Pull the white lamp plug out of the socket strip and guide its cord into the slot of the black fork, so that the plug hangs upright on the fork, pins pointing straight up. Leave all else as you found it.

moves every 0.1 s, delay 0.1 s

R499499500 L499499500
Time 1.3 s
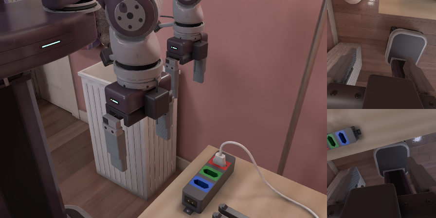C532 R490582349500600500434500424094e446471352 L514587413501600500434500425094e491464419

R498499499500500498500 L499500498500500499500
R497498497500499496500 L500501494499501497493
R496497493499497492500 L502504488499502495500
R495496489498496488495 L505507481498503492493
R494495486497496485500 L506509477496503490500
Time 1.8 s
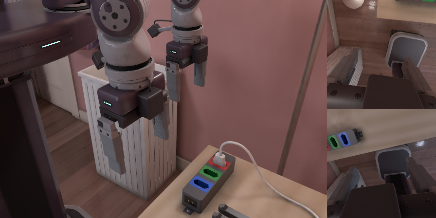C532 R489581346511599499438506422089e442468351 L515589409508600498432504426080e491465416

R493494485496496484500 L507510476496503489494
R493494485495496484500 L507510476495502489500
R493494486494496484496 L507510475494501489494
R493494486494496484500 L508509477493500489500
R493493484493496484500 L508509480493500490494
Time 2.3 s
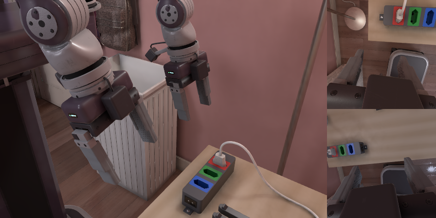C532 R486578339538592493446516417085e435463349 L519594397525596490431510428068e491471410

R493493483492497484500 L508510481493499490500
R493493484491497484496 L507510482492499491494
R493493484490498485500 L507509485491498492500
R493493485490498486500 L507508487490498493495
R492493485490499486500 L507508488490497493500
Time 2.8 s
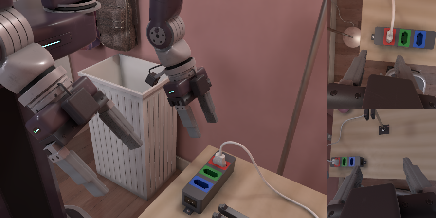C532 R483575330565574482457515411081e430465344 L524601387541588476435509424051e493481405

R493492485489499486496 L507508489489497494496
R492493485488499486500 L507507490489497494500
R492493485488500486500 L506507492490497495500
R492493485488501487500 L505505494492498496500
R492493486488501488500 L503504497494499497500
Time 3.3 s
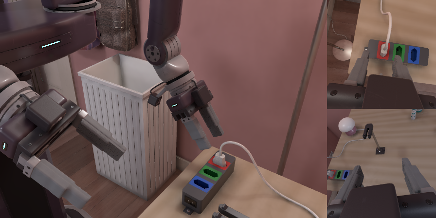C532 R479571322580553470461508408077e430471341 L528605382549579464439502420047e496489404

R493494489490501490500 L501501499
R495496493493501493497 L500500500499500499497
R497497496496500496497 L499499500499500499497
R498498498498500498500
R499499500
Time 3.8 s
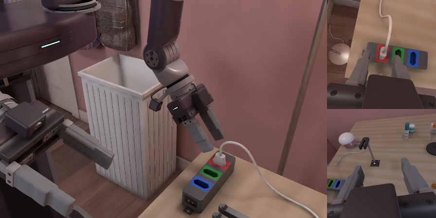C532 R477569318585538464461500408074e430479337 L529605381552576461440500420044e497493405

hold
hold
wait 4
L499498501
hold
L499499500
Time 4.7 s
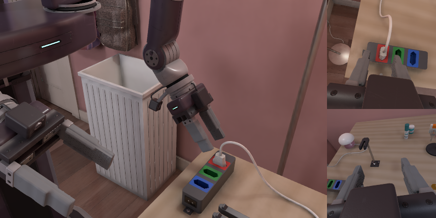C532 R477569318585537463461500408074e431479337 L529605382552576461440500420044e497492405

hold
L499499500500500500497
L500501499500500500497
L502504497500500500496
L504508494
L506510492500499499497
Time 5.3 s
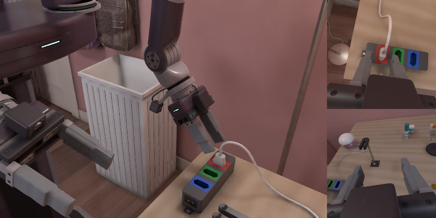C532 R477569318585537463461500408074e431479337 L529607381551576461440500420037e497493405

L507510492
L506509493
L504507495
L502504497500500499500
L500501499
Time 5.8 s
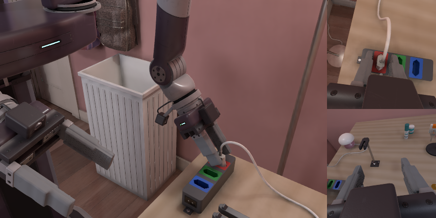C532 R477569318585537463461500408074e430479337 L533612377553576462441500420034e498499401

hold
L499499500
L499499500500500500466
hold
hold
R498499500
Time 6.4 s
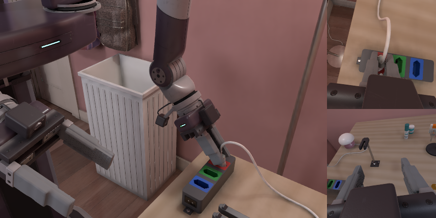C532 R477569318585537463461500408074e431479337 L533612377553576462441501419013e498500401

L499499500
hold
hold
R500499500 L499496500
R501499501501499499500 L499493500
R502498501503498497500 L499486500
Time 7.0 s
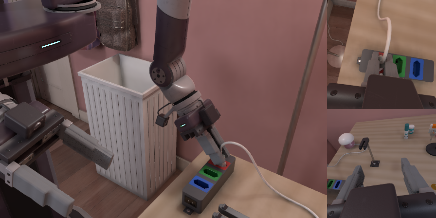C532 R477569318585537464461500408074e430479337 L533612376553576462441501419013e498500401

R501498501504497496500 L498478500499500499500
R501498501504496496500 L498471500499500499500
R503498500504496496500 L498472500498499501500
R505498500504496496500 L498480499495498508500
R505498500504496496497 L497486497492498514500
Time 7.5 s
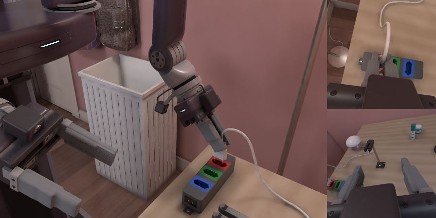C532 R479568318589534471466508406074e429480333 L533602376553576461441499419013e496490403

R505498501504496495500 L496488497491497516500
R504498501504496495500 L495488497491497517500
R503498501504496496500 L493488496491497517500
R503498501505496496500 L493489495491497517500
R504498501505496496500 L494489493491497517500
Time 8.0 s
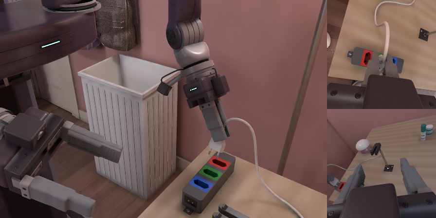C532 R482568318594529480474518405071e429483329 L531595374533581451450472418013e499481408

R504498500504497496497 L493489493491497517500
R504498501504497496497 L493488492491497517500
R503498501504496496500 L492488491490497517500
R503498501504496496500 L492489490490497517500
R503498500504496495500 L492489489491497517500
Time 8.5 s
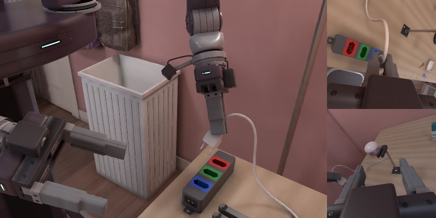C532 R485567319597523488482527406068e428485325 L528589370512579440467446423013e505477411

R503498500504496495500 L492489488491497516500
R504498501504496496500 L491488488491497516500
R503498501504496496500 L491488487491497517500
R503497501504496496497 L491489486491497517500
R503498501505496496500 L492489485490496516500
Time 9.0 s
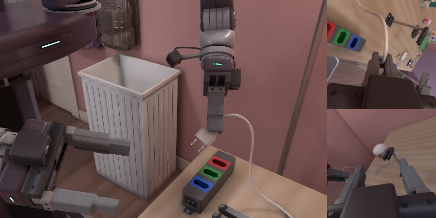C532 R487566319599516497491536407068e428489321 L524584364493569428491428432013e510478411

R504497500504497496500 L492488484490496515500
R503498500504497495500 L491488484491497516500
R503498501504496495500 L491489483491497516500
R503498501504496496500 L491489482490497516500
R503497500504496496500 L491489481490497515500
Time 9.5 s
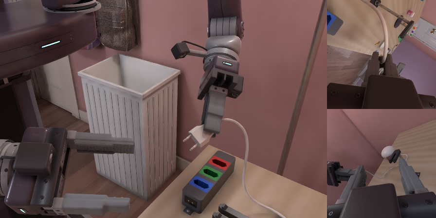C532 R490566319600508504500543410065e428493318 L520578355479552417519419445013e513483410

R503497500504496496500 L492489481491496515500
R503498501504497496497 L491490480491496516500
R503498501504497496500 L491490479491496516500
R503497501504496496500 L491490479491496516500
R503497500504496495500 L490490478490497516500
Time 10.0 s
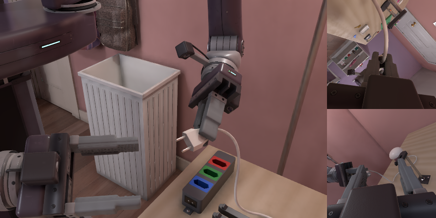C532 R492565319599500511510550414062e429497316 L516573344473530409546421460013e514490404

R503498500504496495500 L490490477490497516500
R503498500505496496500 L491491476491496515500
R503498501504497496500 L490492475491496515500
R503497501504497496500 L490492476491496515500
R502497501504497496500 L491492477492496514500
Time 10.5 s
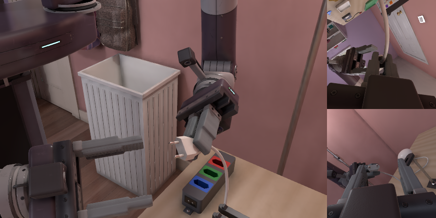C532 R495564319598490518521556420062e430502314 L510568329473503404572434477013e512500392

R502498500503497497500 L493495482494497511500
L495497489496498507500
L497498496498499503500
hold
L499499501
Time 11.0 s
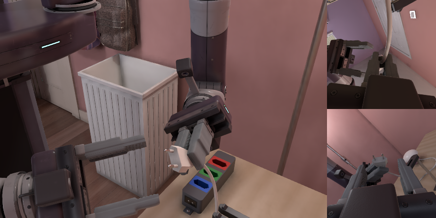C532 R496563319597486521525558423062e431504313 L507566322477492403582444485013e509504387

hold
R500499501500500499495
R504498503
R508497505500500500496
R512496506
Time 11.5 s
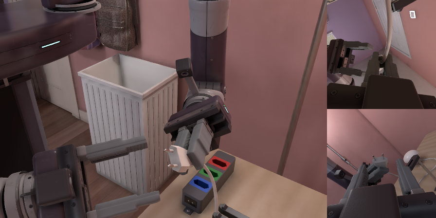C532 R497563320597485521526558423053e432504315 L507566322477492403582444485013e509504387

R515496507
R516496506
R514496505500500500497
R509497503
R504498502
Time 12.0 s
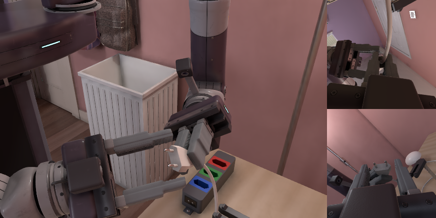C532 R505562323597486521526558423050e436503319 L508566322477492403582444485013e509504387

R501498500
R500499500 L499499500
hold
R499499501500500500460
R499499501500500500460
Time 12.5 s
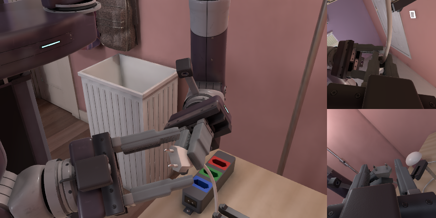C532 R506562323597486521525558423050e436503319 L508566322477492403582444485013e509504387

R499499501500500500460
R499499501500500500490
R499499501500500500490
R499499501500500499490
hold
hold
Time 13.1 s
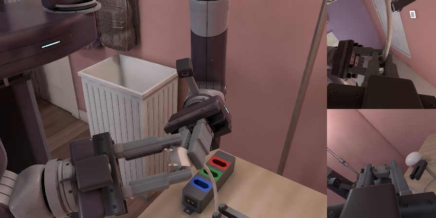C532 R506562323597486521525558423034e437503319 L508566322477492403582444485013e510504387

hold
hold
L499499500500500500529
hold
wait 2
L500499504
